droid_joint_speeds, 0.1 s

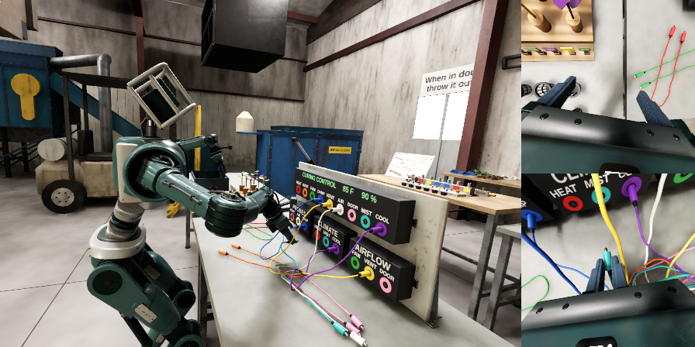R joints 70 61 -82 118 45 -68 64, 512 -254 83, 59 0 -81, -1 -100 0, 14. L joints -30 89 48 121 92 -85 16, 396 386 223, 36 -9 -93, -25 -97 0, 110. Torso joints 336. Base. Camera 77 -1038 469, 35 92 -16, 94 -35 5

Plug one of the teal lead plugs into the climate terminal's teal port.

[0.05, -0.45, 0.08, -0.97, 0.24, 0.26, -0.53, 1.00, 0.00, 0.00, 0.00, 0.00, 0.00, 0.00, 0.00, 0.00, 0.001, 0.000, 0.000, 0.00]
